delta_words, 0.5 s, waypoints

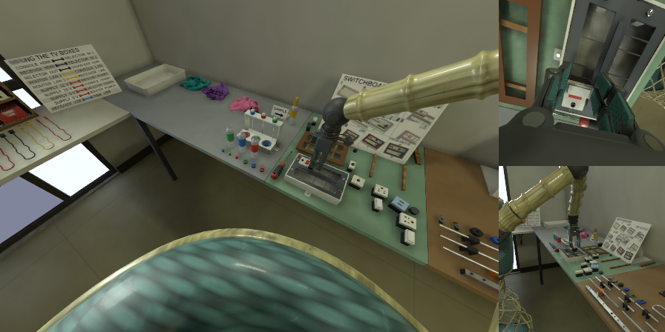R 285 523 453, 6 100 0, -54 3 -84, 43. Base. Camera 602, 0 77 63, 100 0 0

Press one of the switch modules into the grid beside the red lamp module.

R right 2 down 4 tipleft 2 close 9 B500500500
